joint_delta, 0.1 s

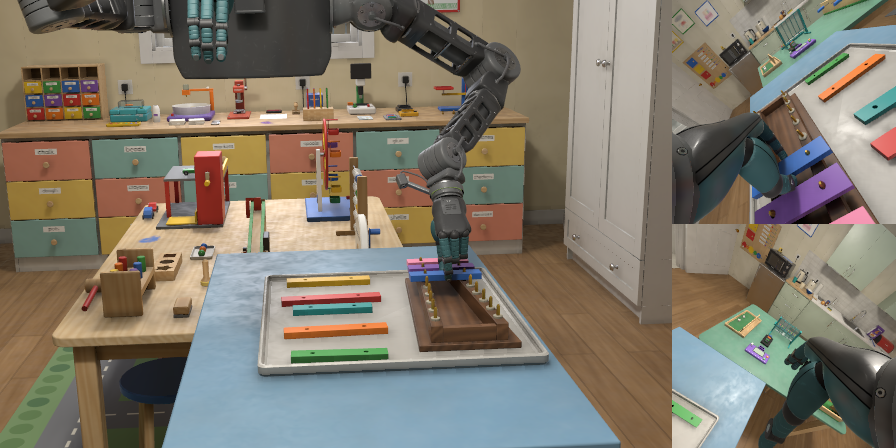R joints 90 20 -71 86 56 -91 60, 625 -28 498, 0 0 -100, 100 0 0, 96, tips 15 -12 123, 21 106 124, 4 106 125, -13 107 122. L joints -32 60 -11 120 8 -41 54, 363 356 69, 2 1 -100, -100 -2 -2, 16, tips 16 -26 124, 15 -69 126, 7 -45 63, -11 -43 56. Torso joints 455. Camera 1924 67 555, -97 5 -24, 6 100 -2

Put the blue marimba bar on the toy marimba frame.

R500500500501500500501500 L495503505505501498502506t500505501r500500500
